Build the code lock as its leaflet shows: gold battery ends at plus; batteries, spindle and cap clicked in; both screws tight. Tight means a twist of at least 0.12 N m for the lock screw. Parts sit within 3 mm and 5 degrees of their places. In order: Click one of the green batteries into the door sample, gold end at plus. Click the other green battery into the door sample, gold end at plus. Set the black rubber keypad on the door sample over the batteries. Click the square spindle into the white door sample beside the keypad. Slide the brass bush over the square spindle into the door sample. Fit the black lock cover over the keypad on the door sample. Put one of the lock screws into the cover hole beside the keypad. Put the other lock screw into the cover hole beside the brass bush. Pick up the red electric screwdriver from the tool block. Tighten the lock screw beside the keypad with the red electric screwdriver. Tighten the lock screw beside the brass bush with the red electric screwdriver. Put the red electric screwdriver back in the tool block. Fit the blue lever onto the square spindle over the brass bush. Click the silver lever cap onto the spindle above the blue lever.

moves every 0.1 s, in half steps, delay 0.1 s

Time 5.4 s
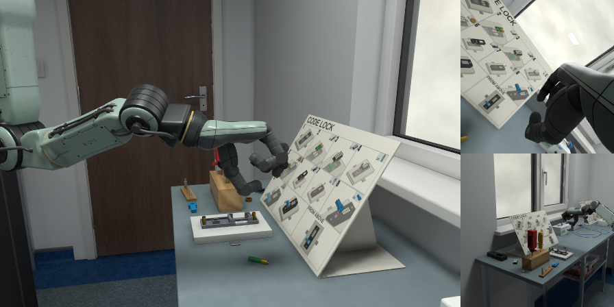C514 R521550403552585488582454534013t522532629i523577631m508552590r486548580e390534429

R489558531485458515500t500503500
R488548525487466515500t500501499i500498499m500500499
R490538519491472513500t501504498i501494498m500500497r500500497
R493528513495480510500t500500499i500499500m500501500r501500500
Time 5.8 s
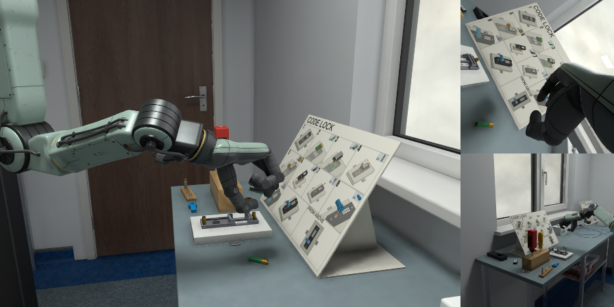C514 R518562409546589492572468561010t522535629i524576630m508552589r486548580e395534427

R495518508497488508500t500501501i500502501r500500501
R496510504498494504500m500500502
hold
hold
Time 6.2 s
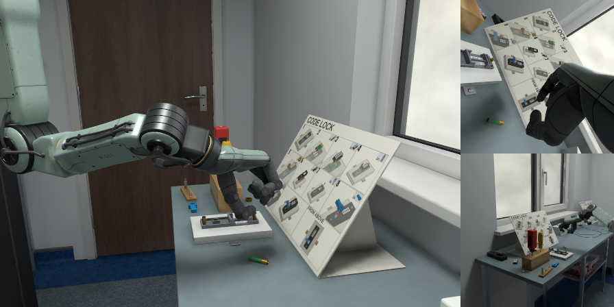C514 R517565411542590494568473568010t522536629i524577631m508553590r487548580e398534425

R502500500
R504506500500496504500
R506514499499492506500
R510526497497486512500
R516538497498480518500
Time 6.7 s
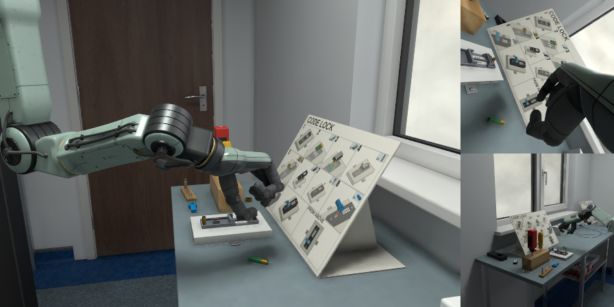C514 R518567411540591495567474570009t522536629i524577631m508552590r486548580e400534424

R522548496498474524500
R524554496497472530500
R522550496499472532500
R516542499501474530500
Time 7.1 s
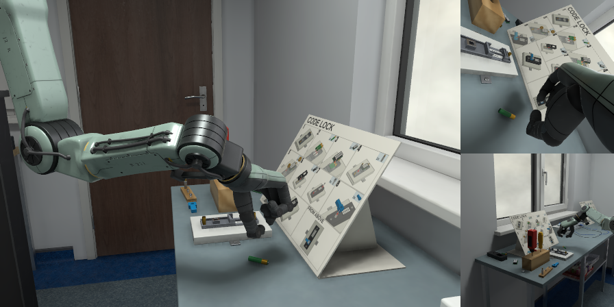C514 R521577410524597499556487582009t522536629i524577631m508552590r486548580e416532417

R510530501502480526500
R506522501502486520500
R504514502501490514500
R502508502501494508500
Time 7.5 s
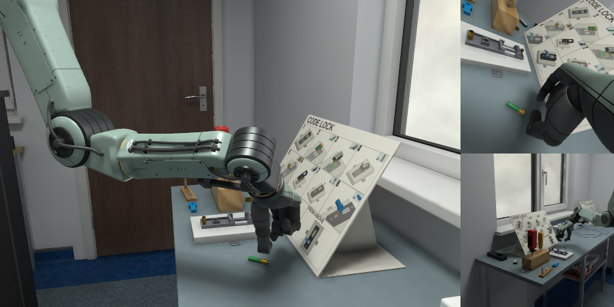C514 R523585410504600503544496590009t522536629i524577631m508552590r486548580e432527411

hold
hold
hold
R494506503
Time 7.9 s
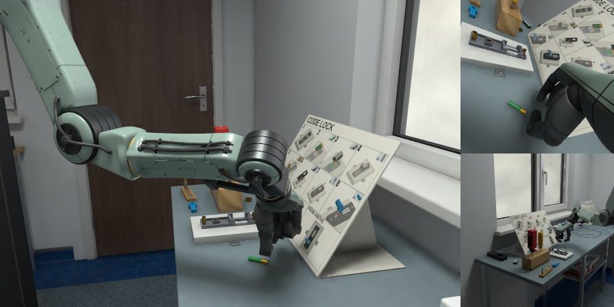C514 R523586410501600503542497591009t522536629i524577631m508552590r486548580e435525411

R490512503
R481522508498502500500
R475530510
R477534510
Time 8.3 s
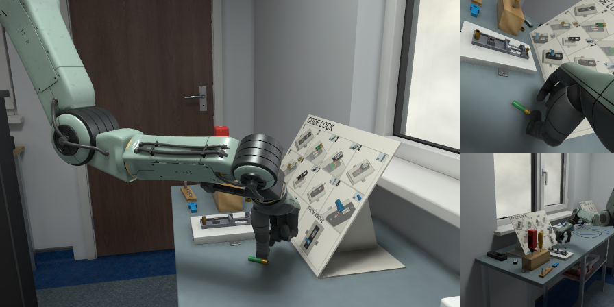C514 R521589411501600503542497590009t522536629i524577631m508552590r486548580e432527412

R484532505
R494526503
R498516500500502500500
R500508500
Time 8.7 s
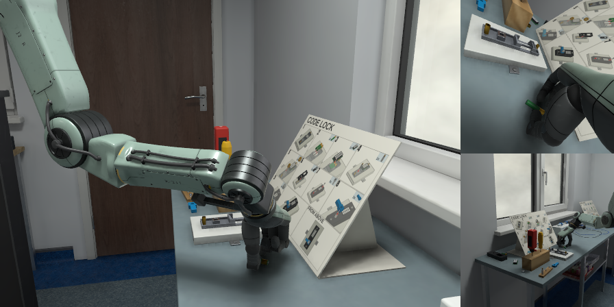C514 R517596413501600502543498590009t522536629i524577631m508552590r486548580e429528413

Rt500499500
hold
Rt500499500i499500500
Rt500502500i500499500
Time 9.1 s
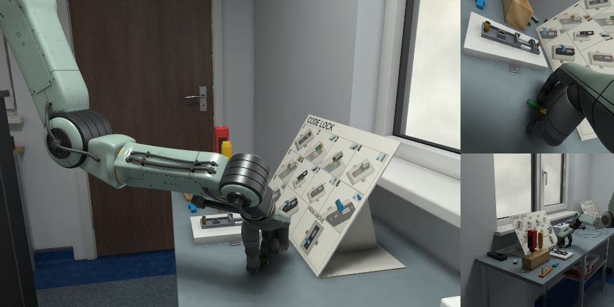C514 R517596413501600502544498590009t522536629i524577630m508552590r486548580e429528413

Rt500505500i500495500
hold
hold
Ri500496500
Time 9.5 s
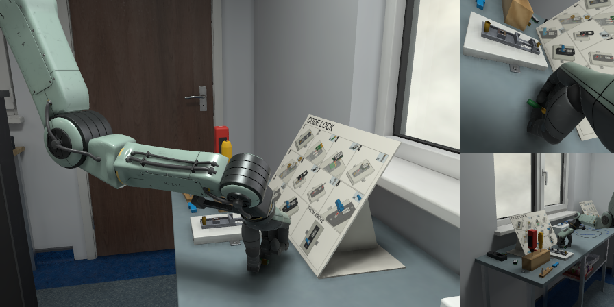C514 R517596413501600502544498590003t522540628i524572630m508552590r486548580e429528413

Ri500496501
Ri500496501
Rt500503500i500496500
Rt500504500i501495500
Rt500499500i500500501
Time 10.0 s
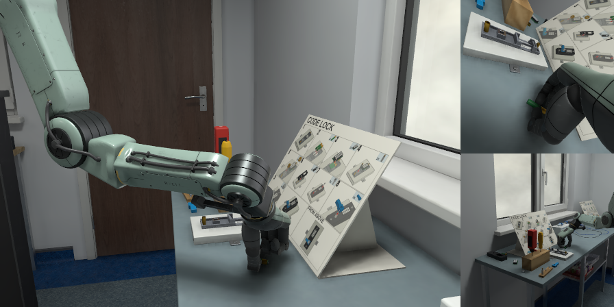C514 R517596413501600502544498590000t522541629i525568630m508552590r486548580e429528413

Rt500501499i500499499m500500499r500500499
Rt500504498i500497498m500500496r500500496
Rt501506497i501496497
Rt501505498i501496498m500500496r500500496
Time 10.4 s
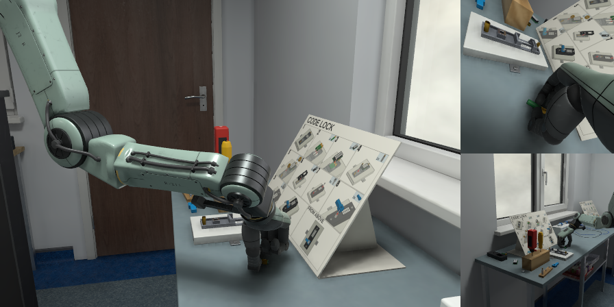C514 R517597413501600502544498590000t522542628i525567630m508552589r486548579e429528413

Rt501505498i501495498m500500496r500500497
Rm500500496r500500497
Rm500500496r500500497
R500498500m500500496r500501497
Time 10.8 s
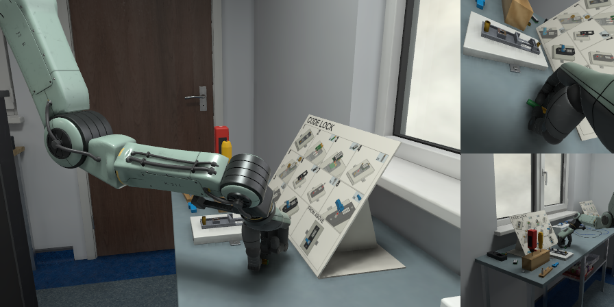C514 R517597413501600502544498590000t522543628i525566630m508552583r487548574e429528413

R500490500
R498480504500498500500t501505498m500500496r500501497
R496472518500490498500
R491466539500482496500i501495498m500501497r500501497
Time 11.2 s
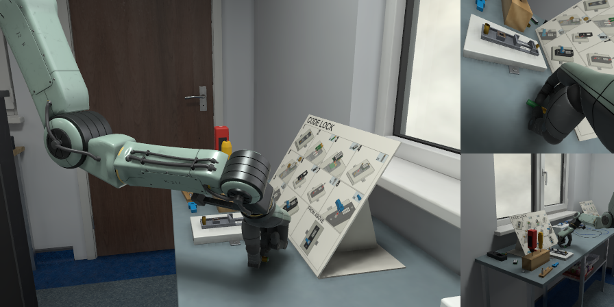C514 R517594413501600502543498590000t522543628i525566630m508552579r486550571e429528413

R486460564500472496500
R480456586500462496500
R477456600500454498500t501506498m500501500r500501499
R473462607500452502500
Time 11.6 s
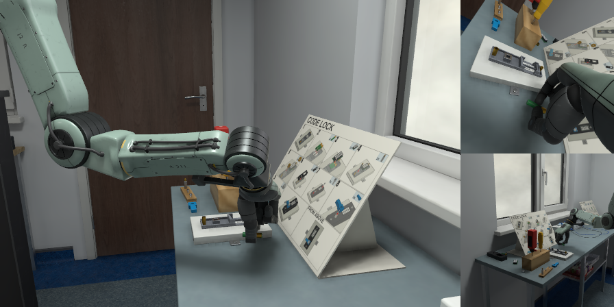C514 R514586426504600502523497597000t522543628i525566630m508553576r486550568e427529417

R477474600500456504500
R480490590501462506500
R486506568501472506500
R490516547502480504500
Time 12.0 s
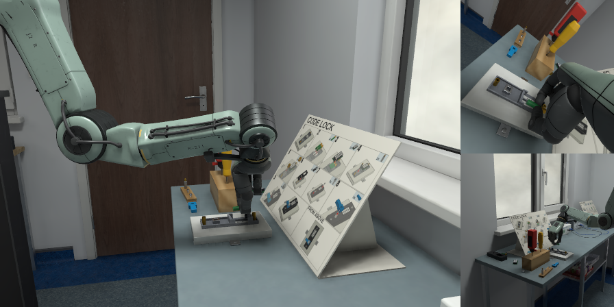C514 R509580448502600501490499600000t522543628i525566631m508554576r486551567e431528423

R494520525502490502500
R499518508
R500510500
hold
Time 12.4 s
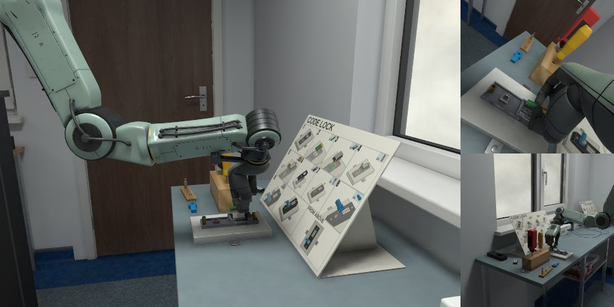C514 R508584455500600502481498598000t522543628i525566631m508554576r486551567e433528425

hold
R500502500
R502504500
R504508500
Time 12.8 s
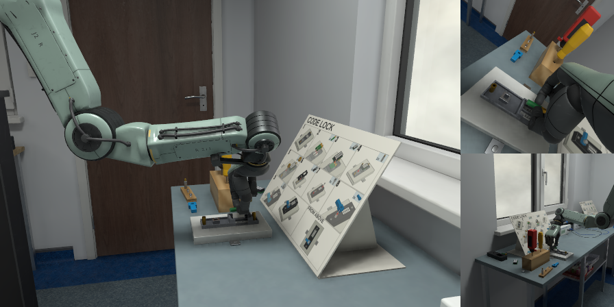C514 R508585455500600502482498598000t522543628i525566631m508554576r486551567e433528425

R504510500
R500512500
R500510500
R500510500
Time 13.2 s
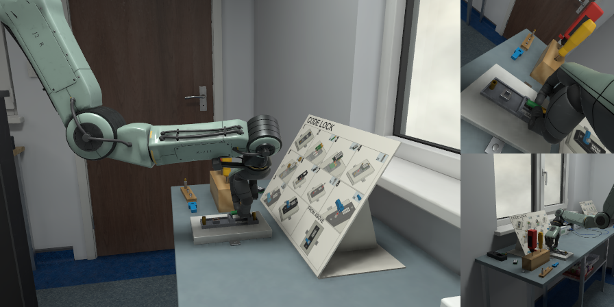C514 R508587455500600502482498598000t522543628i525566631m508554576r486551567e433527425

R500510500
R500510500
hold
hold
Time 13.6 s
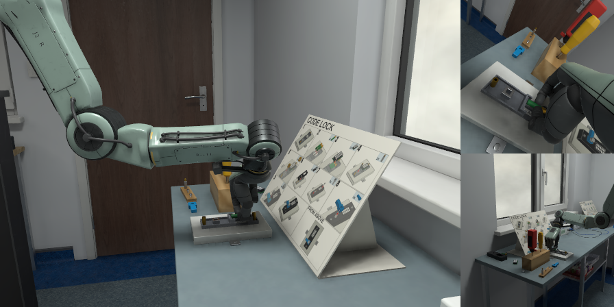C514 R508589455499600502482498598000t522543628i525566631m508554576r486551567e434527425

Rt501505498
Rt500502499i500498499
Rt500499500i500501500
hold
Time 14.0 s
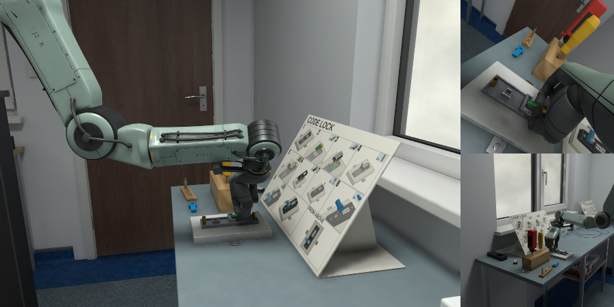C514 R508589455500600502482498598000t522543628i525566631m508554576r486551567e434527425

Rt500499500i500501500
Rt500499500
Rt500498500i500502500
Rt501496500i500504500
hold
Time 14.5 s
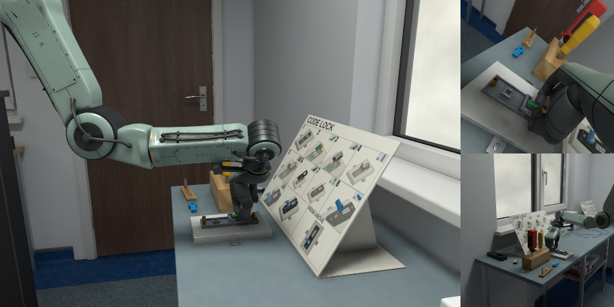C514 R508589455500600502482498598001t522541628i525568631m508554576r486551567e434527425

Rt500499500i499504500m500499504r500499504
Rm500498508r500499506
R500496500m500498509r500499507
R500490500t500501500m500500508r500499507
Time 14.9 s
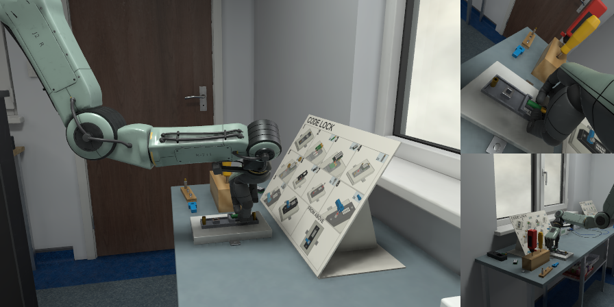C514 R508589455500600502482498598005t522538628i524573631m508553580r486550571e433527425

R500486500m500500506r500499506
R498486500r500499504
R498492500r500499502
Rr500499501
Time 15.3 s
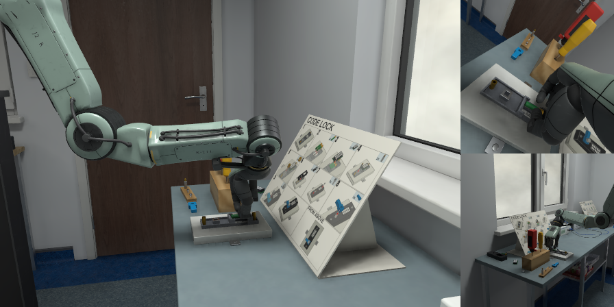C514 R508586455500600502482498598004t522539628i524573631m508552589r487549578e433527425

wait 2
Rt500502500i500497500
Rt500505500i501495500
Ri501495500
Ri501495500
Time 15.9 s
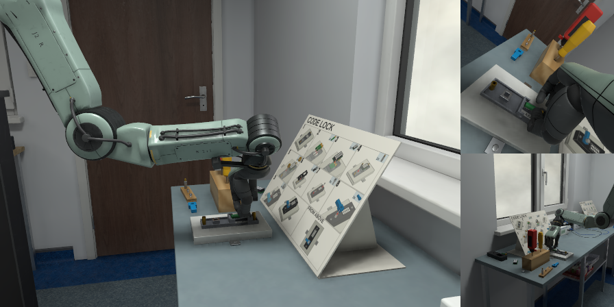C514 R508586455500600502482498598001t522541628i524571631m508552589r487548579e433527425

Rt500503500i500495500
Rt500503500i500495500
Rt500503500i500496500
Rt500504500
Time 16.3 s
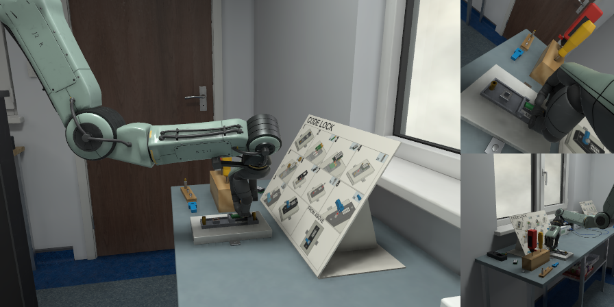C514 R508586455500600502482498598000t522546629i525565631m508552589r487548579e433527425

Rt500504500
R500506500t500503498i501496497
R500510500m500500496r500500496
R500514500i501495497
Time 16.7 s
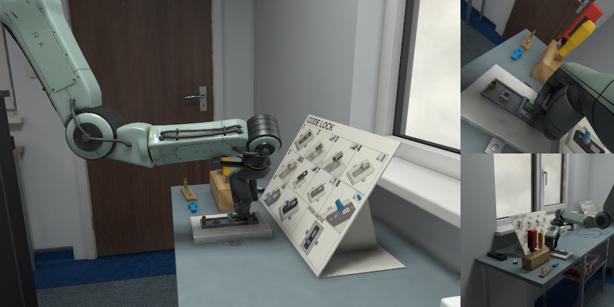C514 R508587455500600502482498598000t522548629i525564631m508552589r487548579e433527425

R500518498t501503499i501495498
R500522498500498502500m500500498r500501499
R500526496m500500499
R500530496500500500500t500503500
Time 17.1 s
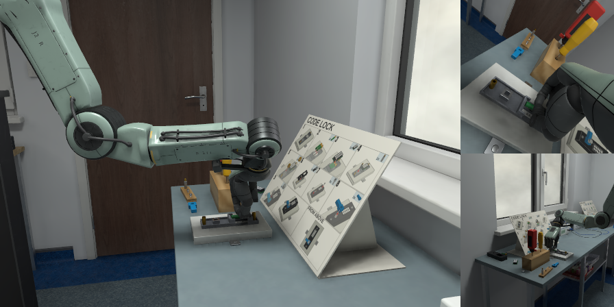C514 R508588455499600503481497598000t522548627i526563629m508552585r487548575e434527425

R500530496m500500501
hold
hold
R499514494t500501501r500500501
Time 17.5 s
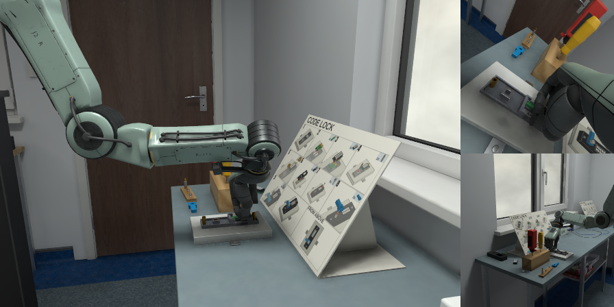C514 R508589455500600503481497598000t523550626i526564630m508552585r487549575e434527425

R500502496t500496502i499500500m500500501r500500502
R500484498500504502500t500489503i499508501m499500503r500499503
R498464502502510498500t500487502i498513500r500499503
R493452513504522496500t500490501m500500503
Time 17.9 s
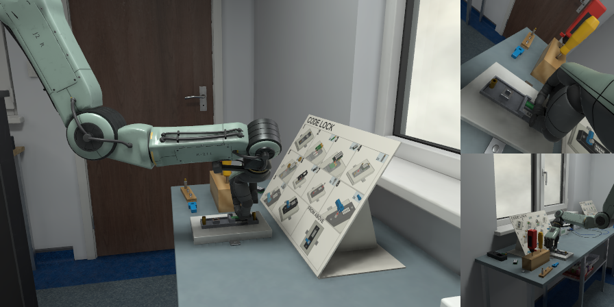C514 R508588455499600502483498598000t523546628i525565630m508552586r487549577e433528425

R490450523503534494500
R487444531503544492500r500500501
R483438534505550491500
R481432534505554493500
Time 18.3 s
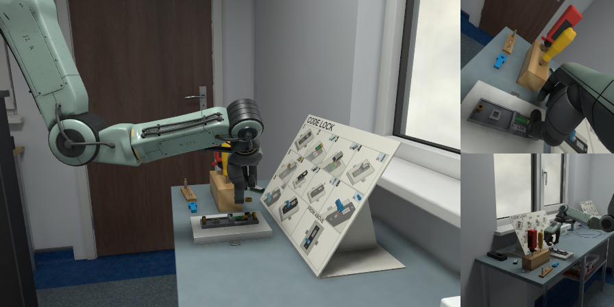C514 R507576459505600504507496600009t523536629i523577630m508552589r487548579e422531426

R481430532506556497500
R481428532506554499500
R483430530504554504500
R486438525503550508500
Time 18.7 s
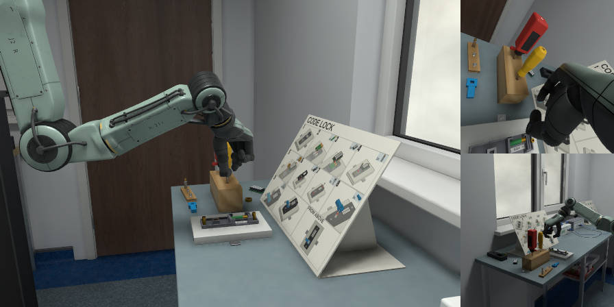C514 R503561467510599504546492588010t523536629i523577630m508552589r487548580e407534427

R490446521501542510500
R491456515499534510500
R493466511497526508500
R497478508499516506500
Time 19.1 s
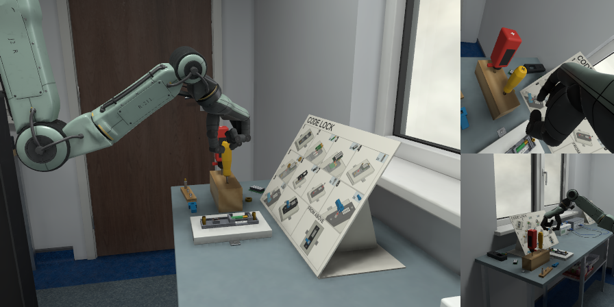C514 R500548471504600502573495568010t523536629i523577630m508552589r487548580e406534428

R499486506498510504500
R498494502
hold
hold
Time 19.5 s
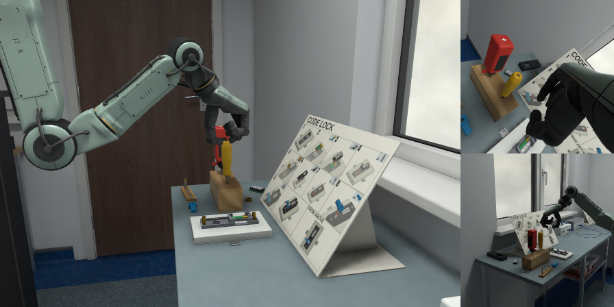C514 R499545472501600501579499561010t523536629i523577630m508552589r487548580e408533429

B501500500
R500500500500500502500 B507500500
B520500500
B533500500
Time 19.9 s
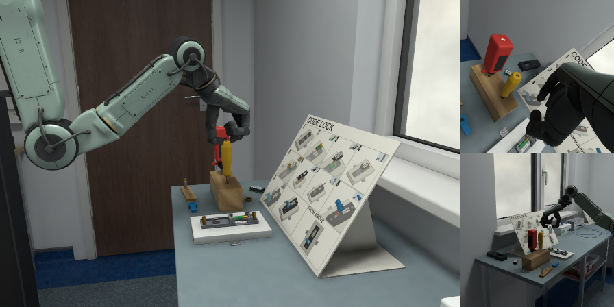C514 R501545472501600501579499561010t523536629i523577630m508552589r487548580e409533429

B543500499
B549500499
B552500499
B548500500
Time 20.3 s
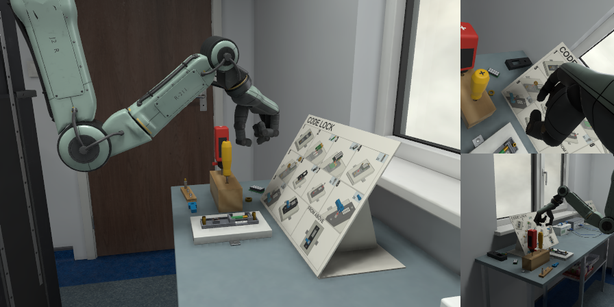C514 R521545468500600501579499561010t523536629i523577630m508552589r487548580e427533426

B540500500
B529500500
B516500500
hold
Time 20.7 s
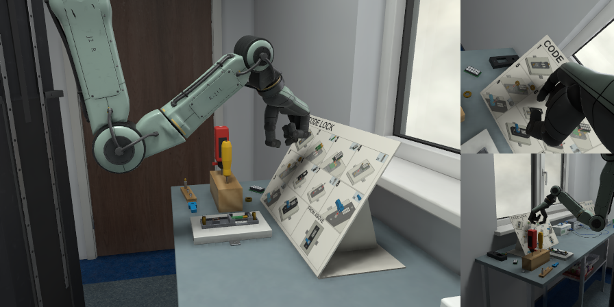C514 R537545465500600501579500561010t523536629i523577630m508552589r487548580e444533422

R494498501500500498500
R496498500
hold
hold
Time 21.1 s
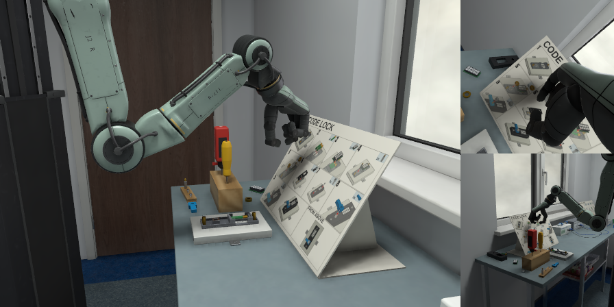C514 R536545465501600501579499561010t523536629i523577630m508552589r487548580e445533422

hold
hold
hold
R499500510502502498500
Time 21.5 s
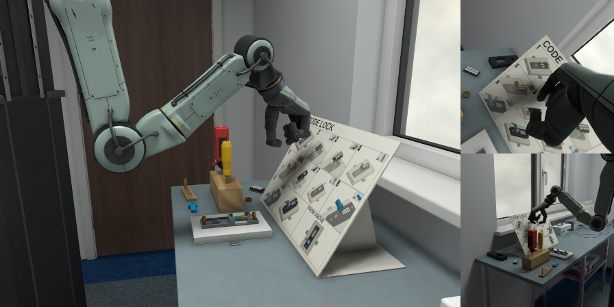C514 R537545465501600501579499561010t523536629i523577630m508552589r487548580e445533422

R498504522503504494500
R494506541503508490500
R489508559505514488500
R489514579509518485500
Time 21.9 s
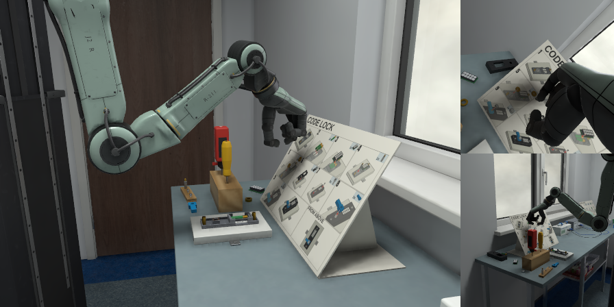C514 R536546472506600502582494557010t523536629i523577630m508552589r487548580e442534422

R490518593511520483500
R491522597509520483500
R493524599505522488500
R495528603505524491500
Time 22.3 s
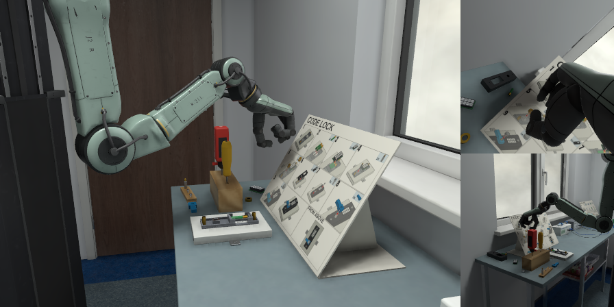C514 R535550492518598506588481543010t523536629i523577630m508552589r487548580e438534422

R500532608503528494500
R510538606502530498500
R519544595502532504500
R529548578503532508500
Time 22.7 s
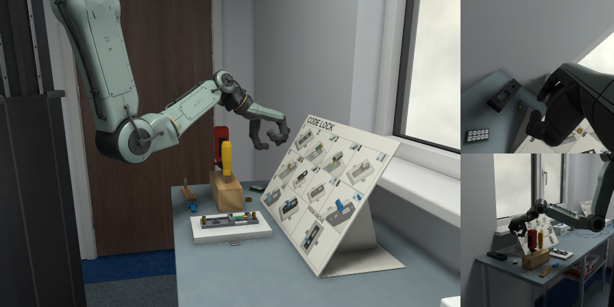C514 R536558515522598503595478523010t523536629i523577630m508552589r487548580e445532433

R541550557503532512500
R550554538503532516500
R554554519504532518500
R556554503504532518500
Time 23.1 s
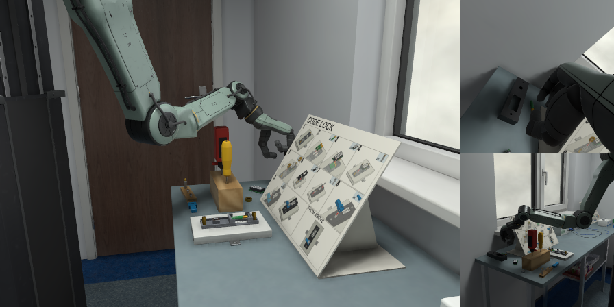C514 R545570526512599500599488498010t523536629i523577630m508552589r487548580e456526451

R559554491503532516500
R560554478501532512500
R557556467501532506500
R551550461500528500500
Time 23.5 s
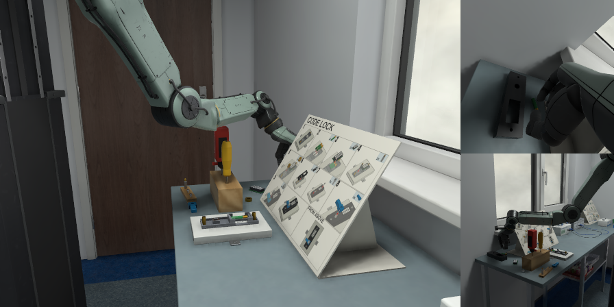C514 R558582523501600500596499474010t523536629i523577630m508552589r487548580e469518461

R539538462498522498500
R526524474500516498500
R516516482500510498500
R507510489500506498500
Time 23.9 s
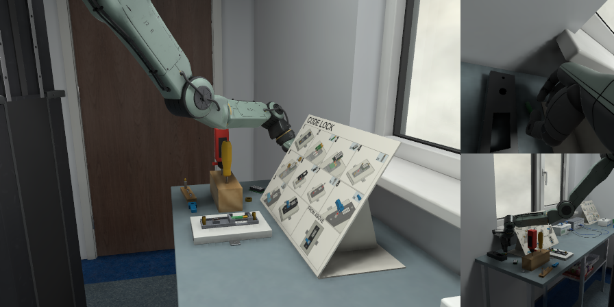C514 R565590516501600499591498459010t523536629i523577630m508552589r487548580e477513465

R502504496500502498500
hold
R500498500
hold
hold
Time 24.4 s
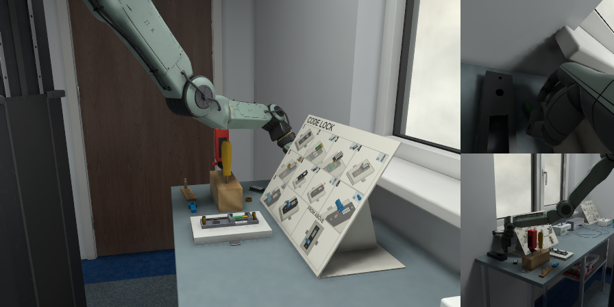C514 R566591515502600499590497457010t523536629i523577630m508552589r487548580e478512465

R498504500500502500500
R496508502500506500500
R494518503500510500500
R494524503500510500500
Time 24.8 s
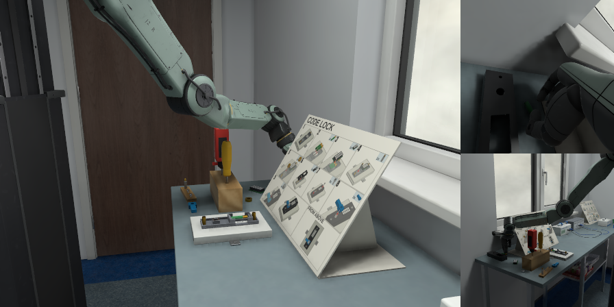C514 R566592516502600499589497455010t523536629i523577630m508552589r487548580e478511466

R496524502498506500500
R500516502
hold
hold
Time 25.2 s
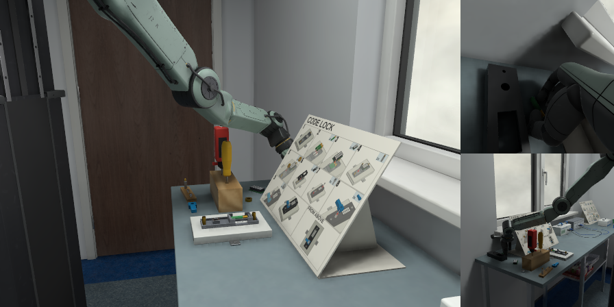C514 R565596516502600498587497451010t522536628i523577630m508552589r487548580e481507470

hold
Rt499503500i500497500
Rt500505500i501495500
hold
Ri500495500
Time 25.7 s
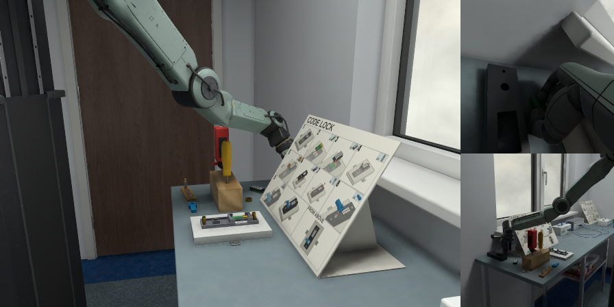C514 R565596516502600498587497451005t522539628i524574630m508552589r487548580e481507470

Ri500496500
Ri501495500
Rt500498499i500500499
Rt500500498i500499498m500500498r500501497
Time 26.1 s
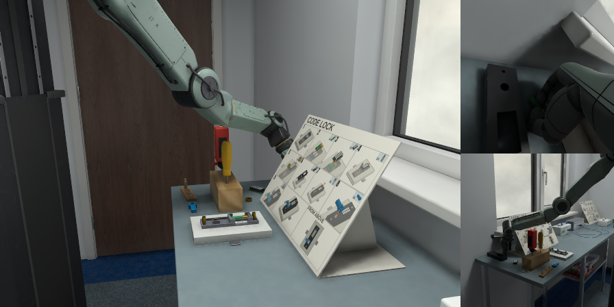C514 R565596516502600498587497451001t522540629i525569631m508552589r487548580e481507470

Rt500503498i500497498m500499496r500500496
R500500500t500506498i501494498
Ri501495499m500500496r500500497
Rm500500496r500500497
